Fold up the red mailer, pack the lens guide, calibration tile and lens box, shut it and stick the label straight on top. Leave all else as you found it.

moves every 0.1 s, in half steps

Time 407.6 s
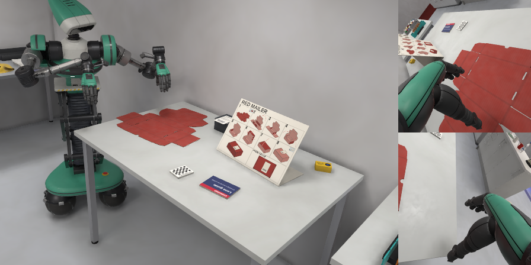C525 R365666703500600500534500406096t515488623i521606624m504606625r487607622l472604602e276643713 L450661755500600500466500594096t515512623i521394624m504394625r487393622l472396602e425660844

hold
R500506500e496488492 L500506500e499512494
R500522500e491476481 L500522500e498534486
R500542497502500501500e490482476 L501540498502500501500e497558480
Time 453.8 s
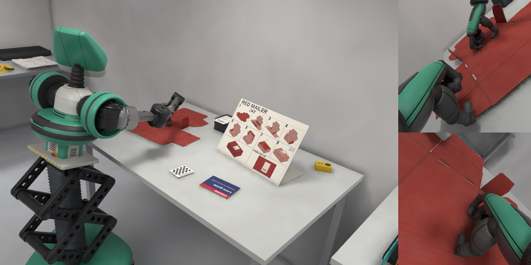C525 R460715735503600498429503570025t515519606i517574605m506544573r490541565l479539559e459660642 L404705725525595520426532441011t516483607i520458563m506456574r490460566l479461560e289656720

L544506425493478507500
L556512419493478510500
L560518423493480510500e634564520
L558524440494482505500e620552505
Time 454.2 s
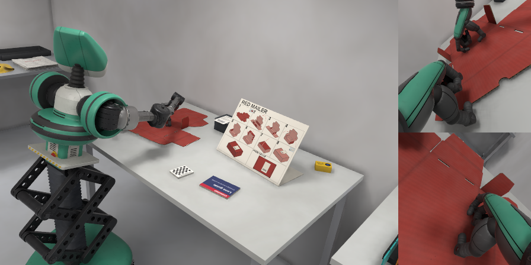C525 R460715735503600498429503570025t515519606i517574605m506544573r490541565l479539559e459660642 L414707708517597518434525429011t516483607i520458563m506456574r490460566l479461560e312668725

L550526457498486503500e594540496
L536528477498492503500
L525524489499496502500
L513520499
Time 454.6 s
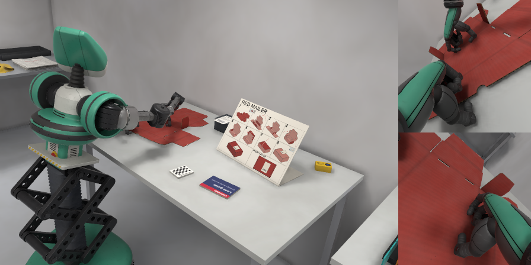C525 R460715735503600498429503570025t515519606i517574605m506544573r490541565l479539559e459660642 L421712702515597518438524425011t516483607i520458563m506456574r490460566l479461560e326675723

L506514505
hold
hold
hold
L507504507
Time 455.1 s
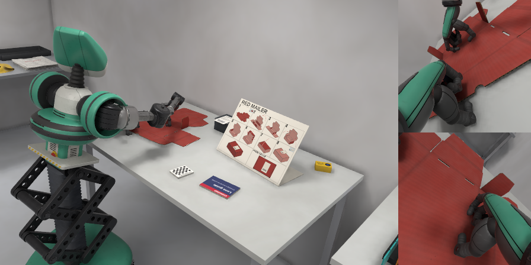C525 R460715735503600498429503570025t515519606i517574605m506544573r490541565l479539559e459660642 L421713703515597518438524425011t516483607i520458563m506456574r490460566l479461560e327675723

L509504511
L509504514
L509504514
L509504514
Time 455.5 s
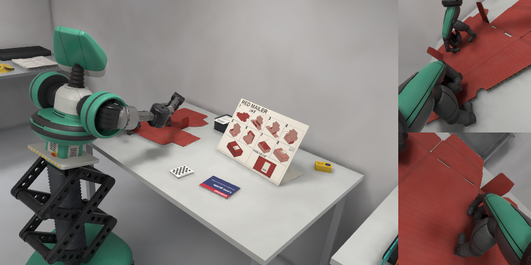C525 R460715735503600498429503570025t515519606i517574605m506544573r490541565l479539559e459660642 L423713705515597518438524425011t516483607i520458563m506456574r490460566l479461560e327675723

L511504513
L509504514
L511504515
L510502517
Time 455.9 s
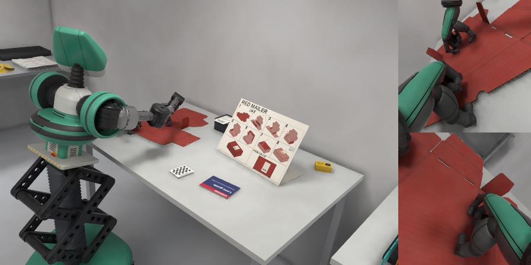C525 R460715735503600498429503570025t515519606i517574605m506544573r490541565l479539559e459660642 L424713705515597518438523425014t516486607i520458563m506456574r490460566l479461560e327675723

L512500518
R500536497 L513496519
L513490519
L513486519
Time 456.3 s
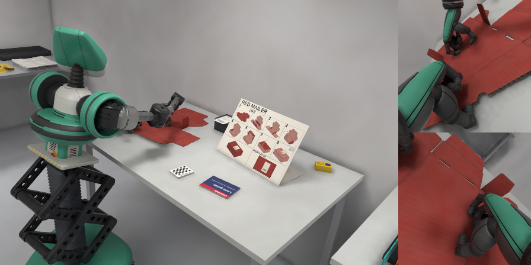C525 R460715735503600498429503571025t514519606i517574605m506544573r490541565l479539559e459660642 L424711706515597518437523426016t516488608i520458563m506456574r490460566l479461560e328675723

L513484519
L515484521
R500538500 L516482522t500496499
L517482524
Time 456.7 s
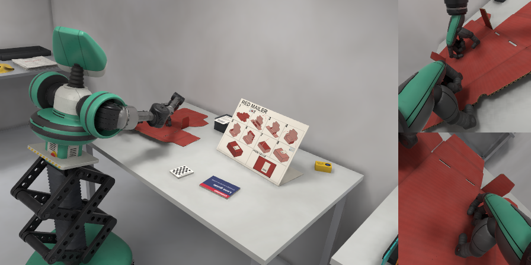C525 R460715735503600498429503571025t514519606i517574605m506544573r490541565l479539559e459660642 L425707707515597518437523426016t516488608i520458563m506456574r490460566l479461560e328673724

L517484524
R500538497 L514492522
hold
hold
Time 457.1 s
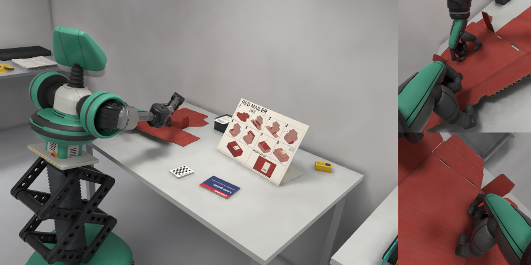C525 R460715735503600498429503571025t513519606i517575605m506544573r490541565l479539559e459660642 L426704708515597518437523426016t516488608i520458563m506456574r490460566l479461560e329672725

hold
L515498521e504490505
L517492524501500498500
L519490528
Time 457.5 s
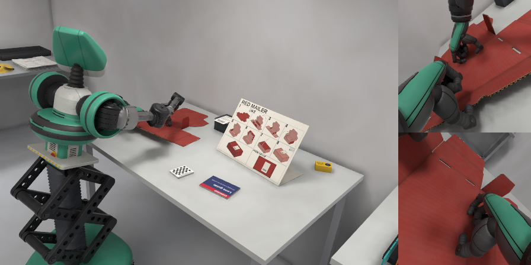C525 R460715735503600498429503570025t513519606i517575605m506544573r490541565l479539559e459660642 L427702709515597518437524426016t516488608i520458563m506456574r490460566l479461560e330671725

L519492531500498500500
L523494534
L523498534
L523504534
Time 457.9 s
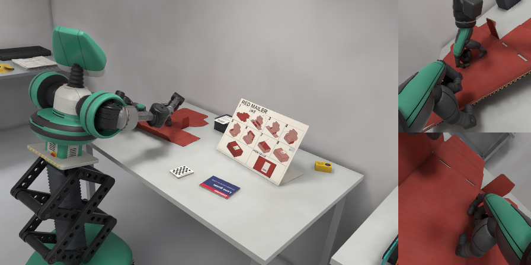C525 R460715735503600499429503571025t513519606i517575605m506544573r490541565l479539559e459660642 L430698712515597517437523426015t516487608i520458563m506456574r490460566l479461560e331669726

L524508535
L524512535
L525512533
L524512532
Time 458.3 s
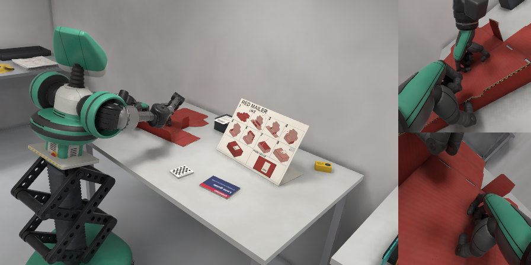C525 R460715735503600498429503570025t513519606i517575605m506544573r490541565l479539559e459660642 L434699717515597518437523426013t516485607i520458563m506456574r490460566l479461560e333669726

L524522535
R501536498 L525528533
L524526532
L522530531e506500499
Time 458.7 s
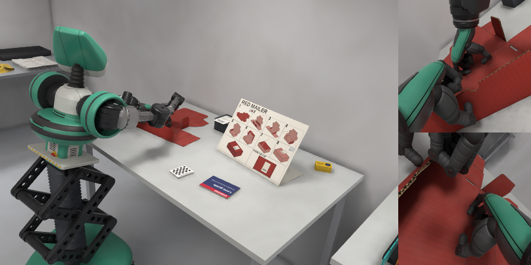C525 R460715735503600498429503570025t513519606i517575605m506544573r490541565l479539559e459660642 L438703723515597518437523426012t516484607i520458563m506456574r490460566l479461560e334670725

L519534528
L515538523
L512538518
L508532513
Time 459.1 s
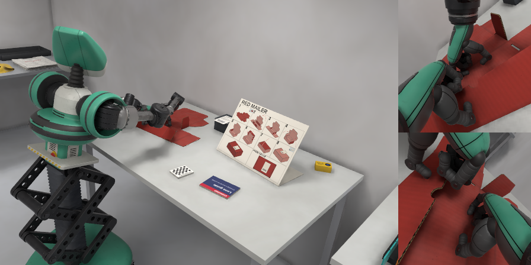C525 R460715735503600499429503570025t513519606i517575605m506544573r490541565l479539559e459660642 L440706725515597518437524426011t516483607i520458563m506456574r490460566l479461560e335670725

hold
R500538500 L503520512
L501506508
L494490501
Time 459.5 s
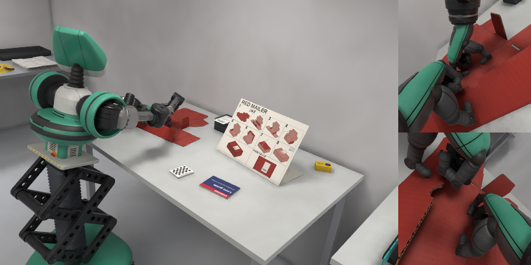C525 R460715735503600498429503570025t513519606i517575605m506544573r490541565l479539559e459660642 L440705725515597518437523426012t516484607i520458563m506456574r490460566l479461560e336670725

R501540498 L489476492
R501538498 L479468478
R501536498 L473472469e487488508
L468486462
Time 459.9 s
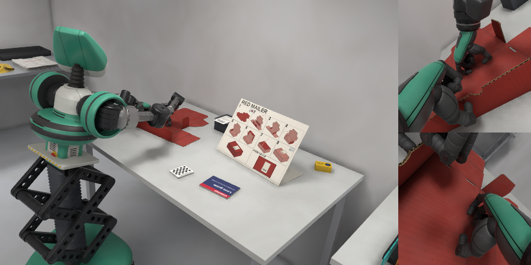C525 R460715735503600498429503570025t513519606i517574605m506544573r490541565l479539559e459660642 L435699719516597518438524426012t516484607i520458563m506456574r490460566l479461560e333668726

L464498462
L458508480499504502500
L452512505500510500500
L433516531501516498500
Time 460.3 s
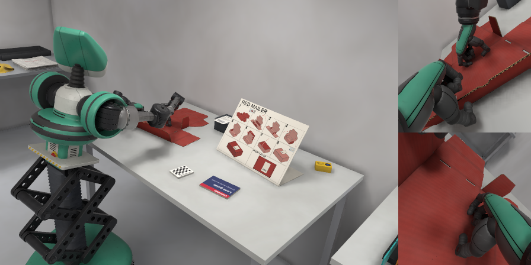C525 R460715735503600498429503570025t513519606i517574605m506544573r490541565l479539559e459660642 L425700716517597518434525429012t516484607i520458563m506456574r490460566l479461560e325668726

L416522545502522497500
L414524559505524494500e350452476
L422526564506524492500e361444464
L438524556506520492500e392452462
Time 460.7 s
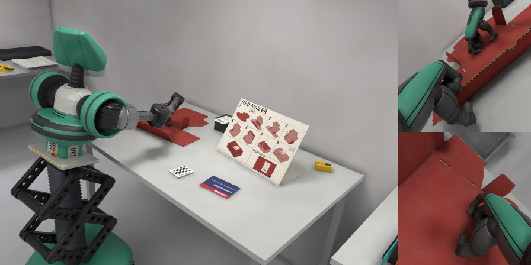C525 R460715735503600498429504570025t513519606i517574605m506544573r490541565l479539559e459660642 L407704727524595519425531442012t516484607i520458563m506456574r490460566l479461560e296660722

L457520543505514494500e431466470
L480512525502508497500
hold
hold
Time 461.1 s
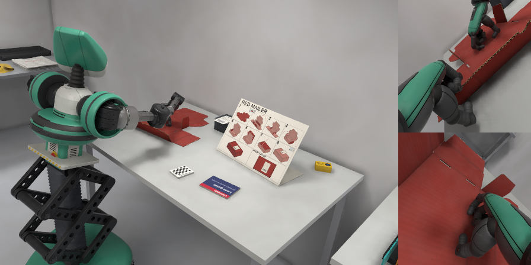C525 R460715735503600498429504570025t513519606i517574605m506544573r490541565l479539559e459660642 L403706731528594519423534446012t516484607i520458563m506456574r490460566l479461560e287655718

L504504505
Li501500501
L502504504
L501504506
L506498516500502500500i500501501
L513494529500506500500
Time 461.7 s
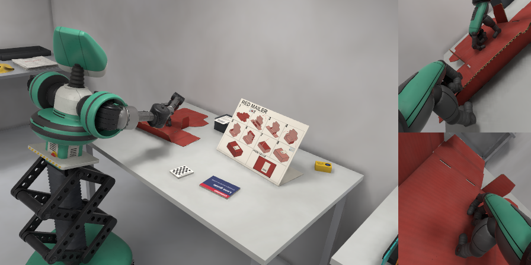C525 R460715735503600498429504570025t513519606i517574605m506544573r490541565l479539559e459660642 L404705733528594519422534447011t516484607i521459564m506456574r490460566l479461560e287655718

L520490534498512499500i499500500
L523490534497514500500
L526490526499518502500i500499499
L529492521500522500500
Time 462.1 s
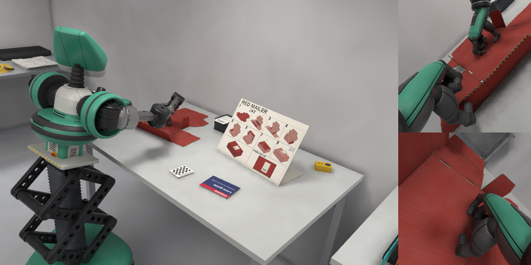C525 R460715735503600498429504570025t513519606i517574605m506544573r490541565l479539559e459660642 L408702738530594515416533457012t516484607i521458564m506456574r490460566l479461560e289654719

L532494518500524500500
L531494515500524500500
L533494512498524499500
L535496506498524499500
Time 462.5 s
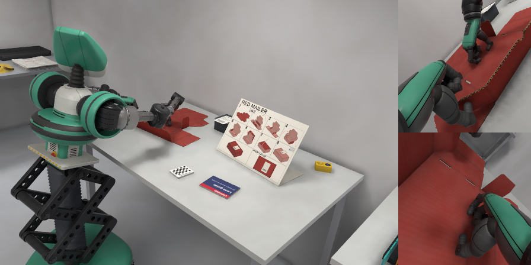C525 R460715735503600498429504570025t513519606i517574605m506544573r490541565l479539559e459660642 L415701739532594510410534472012t516484607i521458564m506456574r490460566l479461560e293654722

L536498501500522500500
L536496498500522500500
L533498495500524500500
L533500489498524499500
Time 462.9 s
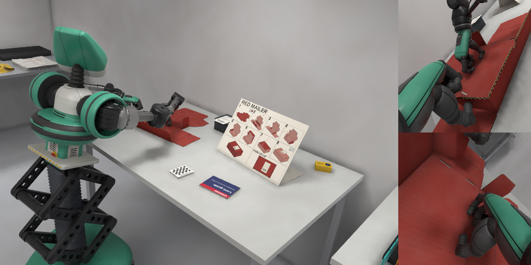C525 R460715735503600498429504570025t513519606i517574605m506544573r490541565l479539559e459660642 L421699737534594504407534488012t516484607i521458564m506456574r490460566l479461560e298654725

L532500483498524499500e526494511
L531500481500524500500
L524502478500524500500
L517504473499524502500
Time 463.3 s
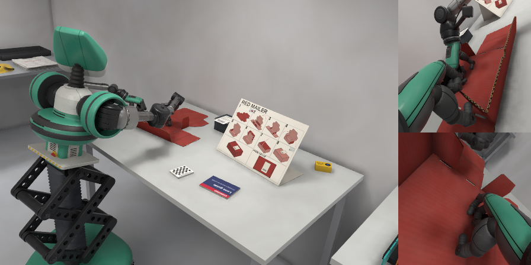C525 R460715735503600498429503570025t513519606i517574605m506544573r490541565l479539559e459660642 L426699732534594498406534504012t516484607i521458564m506456574r490460566l479461560e304653727

L514504471499524502500
L515504469500524500500
L512510459498528499500
L507518449497532500500
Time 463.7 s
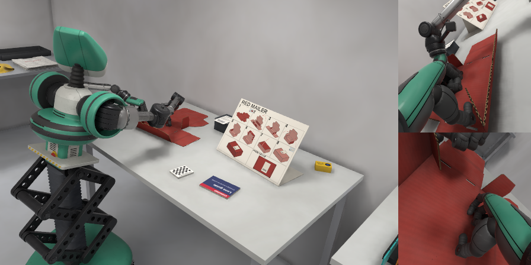C525 R460715735503600498429504570025t513519606i517574605m506544573r490541565l479539559e459660642 L428700722533594491409534523012t516484607i521458564m506456574r490460566l479461560e307656727

L502522450499530502500
L500524458499522502500
L502518477498512499500
L503508500
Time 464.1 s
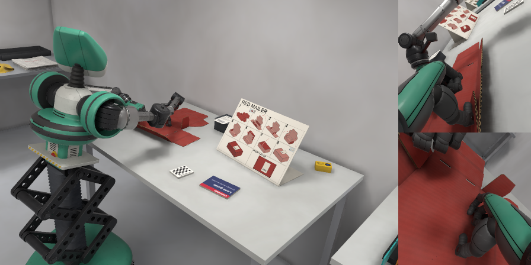C525 R460715735503600498429504570025t513519606i517574605m506544573r490541565l479539559e459660642 L428703715532594487413534535012t516484607i521458564m506456574r490460566l479461560e309659727

L502490528499496502500
L501478550499492502500
L497472566500490500500
L487474572500492500500
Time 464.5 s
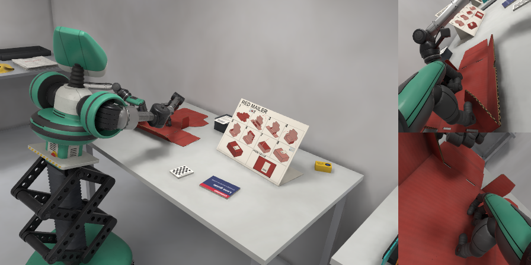C525 R460715735503600498429504570025t513519606i517574605m506544573r490541565l479539559e459660642 L427697725532594489411534530012t516484607i521458564m506456574r490460566l479461560e309658727

L474472567499494502500e480482498
L462472559e474480496
L467486550500502503500
L475504546500508503500
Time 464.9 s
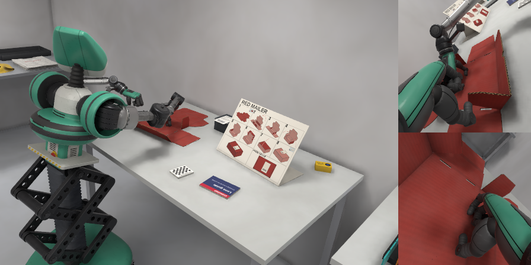C525 R460715735503600498429504570025t513519606i517574605m506544573r490541565l479539559e459660642 L420693735532594489410534529012t516484607i521458564m506456574r490460566l479461560e305655727

L471516558503514507500
L461520575503518510500
L455522583503520510500
L455526583503522510500
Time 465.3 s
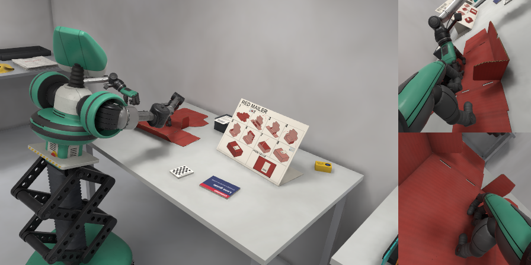C525 R460715735503600498429504570025t513519606i517574605m506544573r490541565l479539559e459660642 L411696750525596488414528542012t516484607i521458564m506456574r490460566l479461560e307656727

L456536579501522508500e539504508
L457548570501520506500e539504508
L462558556502516504500
L471560543500512503500
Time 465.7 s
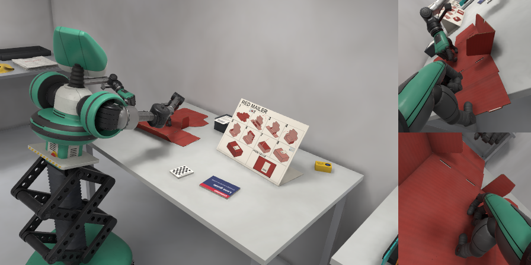C525 R460715735503600498429504570025t513519606i517574605m506544573r490541565l479539559e459660642 L402706763520597486420525554012t516484607i521458564m506456574r490460566l479461560e315658729

L483552527
L492536514
L497520508
L501510506
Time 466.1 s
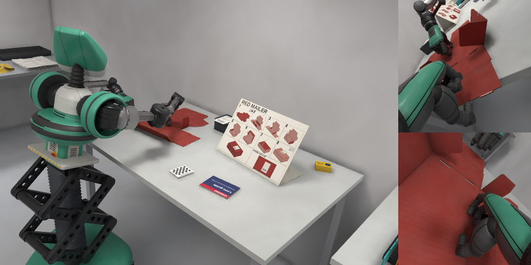C525 R460715735503600498429504570025t513519606i517574605m506544573r490541565l479539559e459660642 L399711765520597485420525555012t516484607i521458564m506456574r490460566l479461560e318660728

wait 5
L504504505
hold
hold
hold
L503508502500500500500
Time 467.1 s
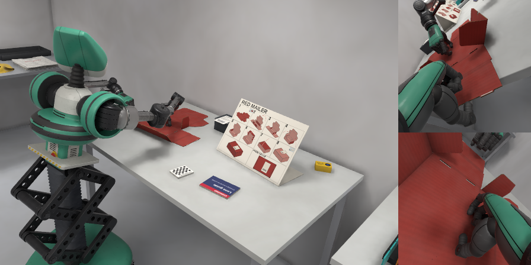C525 R460715735503600498429504570025t513519606i517574605m506544573r490541565l479539559e459660642 L400712765520597486420524555012t516484607i521458564m506456574r490460566l479461560e319660728

L503512502
L503514502
L505514504500500500500
L506512502
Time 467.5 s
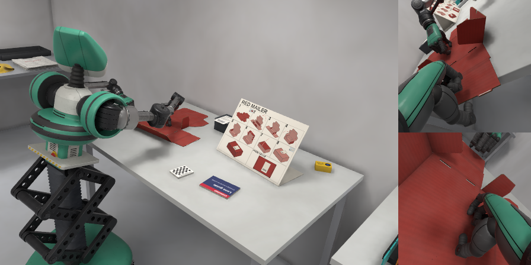C525 R460715735503600498429504570025t513519606i517574605m506544573r490541565l479539559e459660642 L400714765520597486420524555012t516484607i521458564m506456574r490460566l479461560e318661728

L508508499
L511504495
L512504497
L511504498
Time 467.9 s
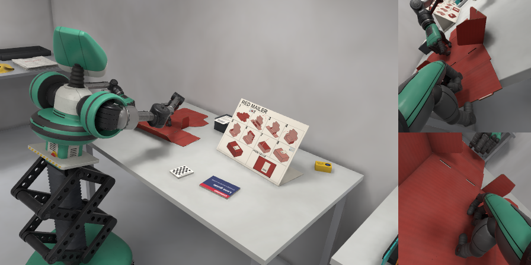C525 R460715735503600498429504570025t513519606i517574605m506544573r490541565l479539559e459660642 L401714764520597486420524555012t516484607i521458564m506456574r490460566l479461560e318662728

L511504498
L513504495
L515506493
L502506504
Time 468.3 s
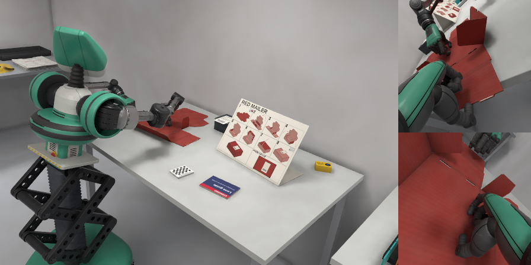C525 R460715735503600498429504570025t513519606i517574605m506544573r490541565l479539559e459660642 L402714763520597487420524555014t516486608i521458564m506456574r490460566l479461560e318662728

hold
hold
L505504504
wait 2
L507504500500502500500
L510502497
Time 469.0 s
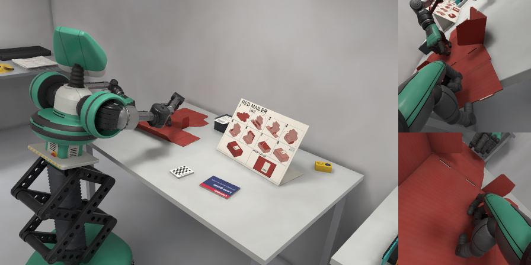C525 R460715735503600498429504570025t513519606i517574605m506544573r490541565l479539559e459660642 L402714764520597486421524556013t516485607i521458564m506456574r490460566l479461560e319662728

L512502497
L513502495
L512496497
L512490497
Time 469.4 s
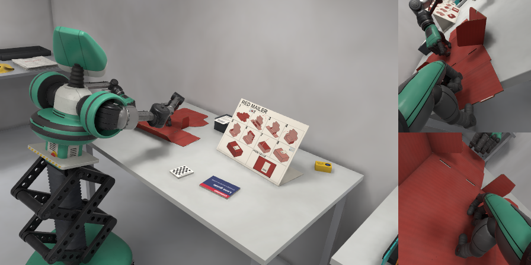C525 R460715735503600498429504570025t513519606i517574605m506544573r490541565l479539559e459660642 L402713763520597487421524556015t516487608i521458564m506456574r490460566l479461560e318662728

L512484497
L513482495
L517478493
L519474491
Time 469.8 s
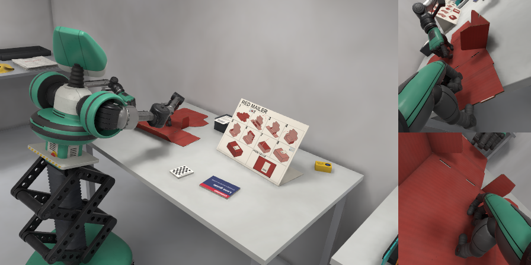C525 R460715735503600498429504570025t513519606i517574605m506544573r490541565l479539559e459660642 L402709763520597487420524556016t516488609i521458564m506456574r490460566l479461560e318660728

L522474486
L525476486
L530478482
L532480479
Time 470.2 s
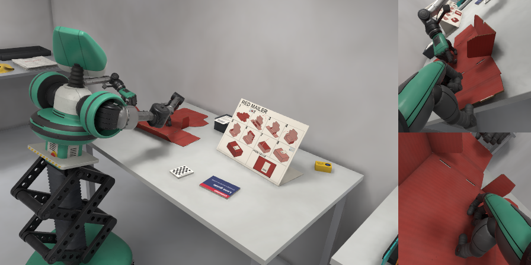C525 R460715735503600498429504570025t513519606i517574605m506544573r490541565l479539559e459660642 L405702761520597487420524556016t516487608i521458564m506456574r490460566l479461560e317658729

L535484476
L532492479
L511502498
L482510522e494494501
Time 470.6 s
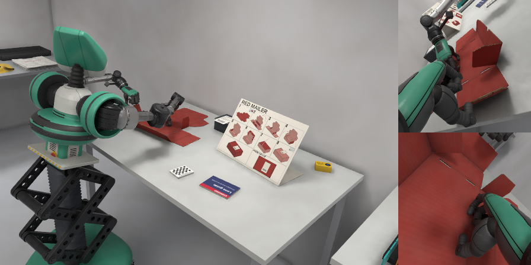C525 R460715735503600498429503570025t513519606i517574605m506544573r490541565l479539559e459660642 L409698757519597487421523556012t516484607i521458564m506456574r490460566l479461560e318657729

L467524535
L465534534
L477550525
L487556518
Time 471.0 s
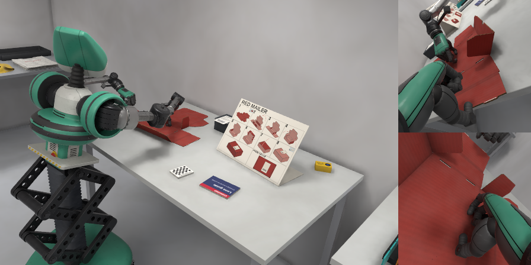C525 R460715735503600498429503570025t513519606i517574605m506544573r490541565l479539559e459660642 L402704763520597486421524556012t516484607i521458564m506456574r490460566l479461560e317658729

L501550506
L512538497
L524522488
L530506482
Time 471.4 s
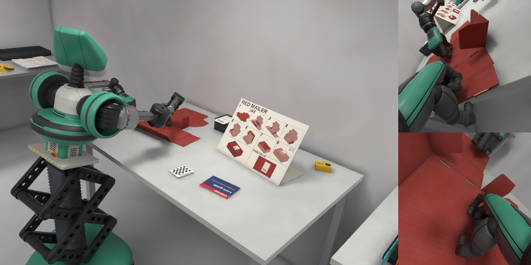C525 R460715735503600498429504570025t513519606i517574605m506544573r490541565l479539559e459660642 L403711762520597486421524556012t516484607i521458564m506456574r490460566l479461560e319661728

L527490483
L522476486
L520466490
L521462488e496480505
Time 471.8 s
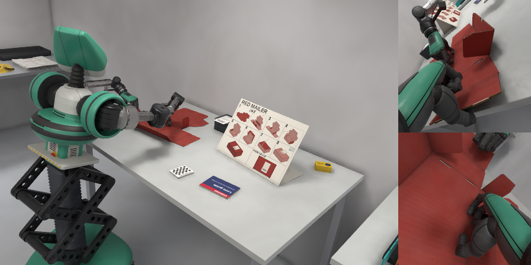C525 R460715735503600498429504570025t513519606i517574605m506544573r490541565l479539559e459660642 L408706758520597486421524556012t516484607i521458564m506456574r490460566l479461560e318660728

L520460482
L518458478
L520456475
L524456470
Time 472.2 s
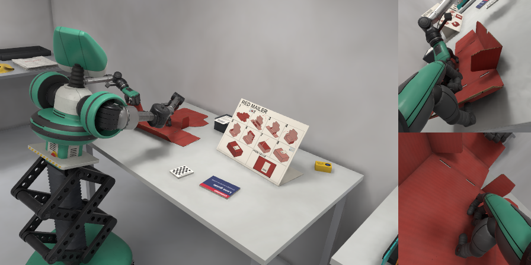C525 R460715735503600498429504570025t513519606i517574605m506544573r490541565l479539559e459660642 L411697753520597487421524556012t516484607i521458564m506456574r490460566l479461560e317657729

L527460465
L532462462
L541466460
L546472459
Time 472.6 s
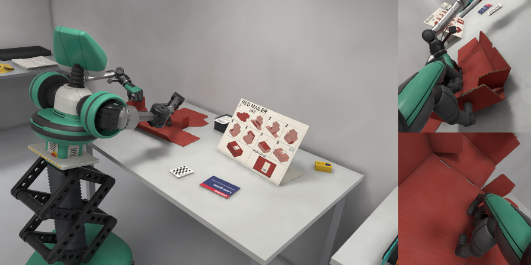C525 R460715735503600498429504570025t513519606i517574605m506544573r490541565l479539559e459660642 L417688744520597487421524556012t516484607i521458564m506456574r490460566l479461560e318654730

L552482459e524490505
L555490458e529490504
L554498462
L544502470
